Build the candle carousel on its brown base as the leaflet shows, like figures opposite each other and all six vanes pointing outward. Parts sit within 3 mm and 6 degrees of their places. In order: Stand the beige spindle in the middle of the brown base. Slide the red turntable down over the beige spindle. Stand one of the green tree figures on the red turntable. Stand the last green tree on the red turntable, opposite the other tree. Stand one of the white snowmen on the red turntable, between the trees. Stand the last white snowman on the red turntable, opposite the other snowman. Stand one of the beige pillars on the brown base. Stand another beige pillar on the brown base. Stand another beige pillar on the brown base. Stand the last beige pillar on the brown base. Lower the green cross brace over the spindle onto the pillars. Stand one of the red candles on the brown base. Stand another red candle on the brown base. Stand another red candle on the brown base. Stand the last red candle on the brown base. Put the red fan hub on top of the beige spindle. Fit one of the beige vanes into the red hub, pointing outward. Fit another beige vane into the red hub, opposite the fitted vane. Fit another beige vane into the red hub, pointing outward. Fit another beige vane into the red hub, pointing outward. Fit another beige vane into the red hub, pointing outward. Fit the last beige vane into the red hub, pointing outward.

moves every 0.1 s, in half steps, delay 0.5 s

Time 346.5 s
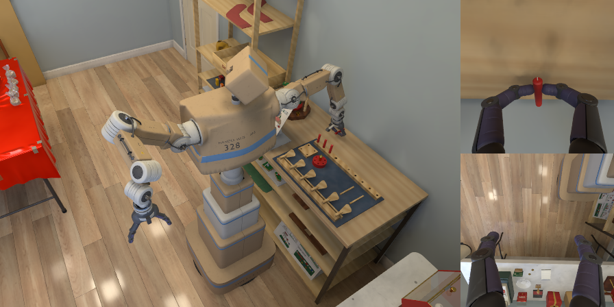C546 R431768411500600500586500550126t500426646i500574647e408686460 L671844630530593522441500581009t500514630i500488630e629726611

L455458545485548532500
L449456549485556538500t500495498i500507497
L447458549489560542500t500495497i500508496
L447462549493560544500t500494497i500509495
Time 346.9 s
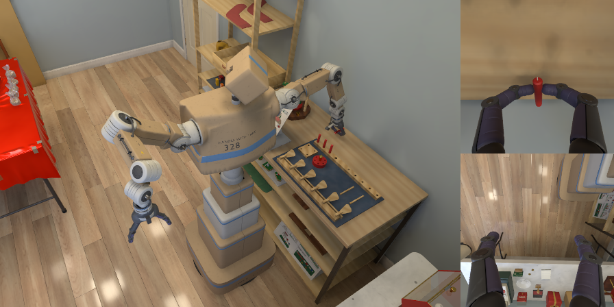C546 R431767411500600500586500550126t500426646i500574647e408686460 L670842631529594520445499583009t500514630i500488630e628725612

L447466549499558544500t500493496i500511494
L447470549503560544500i500512493
L447474547507560544500
L447478545511558542500t500493496
